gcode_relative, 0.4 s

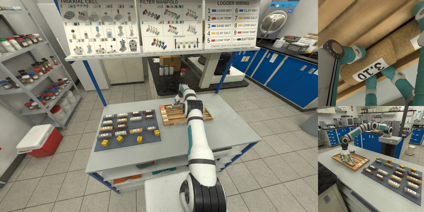R 808 -191 899, 14 -1 -99, 99 -3 14, 33, tips 0 -26 146, 89 -29 145, 14 19 146, -14 19 146, -89 -29 145. Base. Camera 26 170 1664, 72 -14 -68, -18 -98 0

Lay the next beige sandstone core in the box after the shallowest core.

G91 G1 X0.8 Y12.2 Z-1.1 A0.0 B0.0 C0.0 S18.2
M100 (middle) 1.1 0.1 0.1
M100 (ring) -1.2 -0.8 0.2
M100 (base) 0.0 -0.1 0.0
